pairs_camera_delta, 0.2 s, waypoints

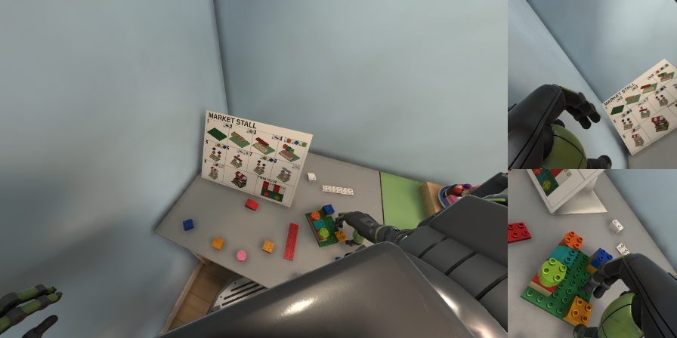R 306 220 577, -4 64 77, -22 -76 62, 41, tips 15 18 124, 25 73 126, 7 74 125, -10 42 58, -22 40 53. L -344 236 280, 33 -13 93, -29 93 23, 42, tips 15 -18 124, 24 -76 126, 6 -75 125, -10 -40 66, -21 -39 59. Base. Head -19 51. Camera 637, 0 -63 -77

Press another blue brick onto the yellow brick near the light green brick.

R: position x=-2 y=+1 z=-11 rotation rx=+0.0 ry=-8.6 rz=-10.4 grip=+3 thumb thumb_x=+0 thumb_y=-1 thumb_z=+0 index index_x=+0 index_y=+3 index_z=+0 middle middle_x=+0 middle_y=+1 middle_z=+0 ring ring_x=+0 ring_y=-1 ring_z=+5 little little_x=+0 little_y=-1 little_z=+4 | L: position x=-1 y=+0 z=+0 thumb thumb_x=+0 thumb_y=+0 thumb_z=+0 index index_x=+0 index_y=-1 index_z=+0 middle middle_x=+0 middle_y=+0 middle_z=+0 ring ring_x=+0 ring_y=+0 ring_z=+0 little little_x=+0 little_y=+0 little_z=-1 | base forward=+0 left=+0 turn_left=+0.0
